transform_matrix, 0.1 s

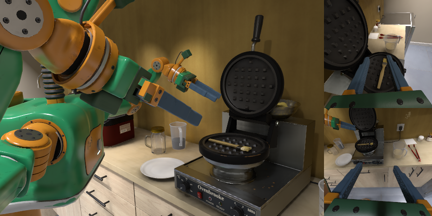R 320 -203 417, 56 66 -50, 68 -71 -18, 80. L 476 240 354, 79 -38 -48, -44 -90 -2, 43. Camera 316 -559 495, -2 98 -21, 100 1 -5
right matrix: 0.475 0.679 0.560 0.320 0.236 -0.712 0.662 -0.203 0.848 -0.183 -0.498 0.417; gripper: 0.080
left matrix: 0.425 -0.442 0.790 0.476 -0.231 -0.897 -0.377 0.240 0.875 -0.022 -0.483 0.354; gripper: 0.043

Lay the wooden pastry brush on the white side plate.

right matrix: 0.475 0.679 0.561 0.320 0.236 -0.712 0.662 -0.203 0.848 -0.182 -0.498 0.417
left matrix: 0.503 -0.536 0.678 0.475 -0.335 -0.844 -0.419 0.231 0.797 -0.017 -0.604 0.307
